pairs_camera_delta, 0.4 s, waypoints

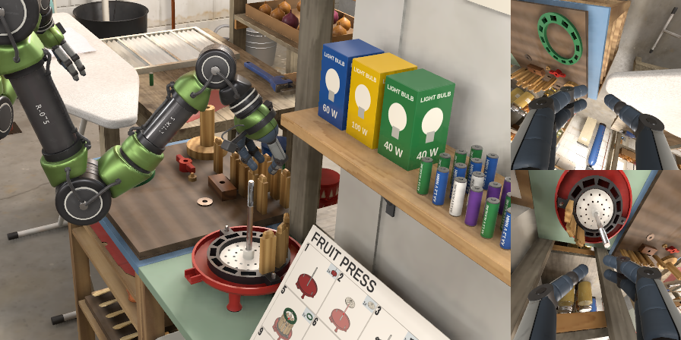R 17 -12 1531, 14 66 74, -78 -38 50, 21, tips 0 -20 145, 12 19 147, -12 19 146. L -481 -261 2090, 50 78 37, -47 -12 88, 24, tips 0 21 146, 12 -20 147, -12 -20 147. Base. Camera 1773, 3 -89 -46

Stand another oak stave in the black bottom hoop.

R: position x=-36 y=-53 z=+145 rotation rx=+3.1 ry=-16.7 rz=-10.0 grip=+1 thumb thumb_x=+0 thumb_y=+0 thumb_z=+0 index index_x=+0 index_y=+0 index_z=+0 middle middle_x=+0 middle_y=+0 middle_z=+0 | L: position x=+0 y=+0 z=+0 rotation rx=+0.0 ry=+0.0 rz=+0.0 grip=+1 thumb thumb_x=+0 thumb_y=+0 thumb_z=+0 index index_x=+0 index_y=+0 index_z=+0 middle middle_x=+0 middle_y=+0 middle_z=+0 | base forward=+0 left=+0 turn_left=+0.0
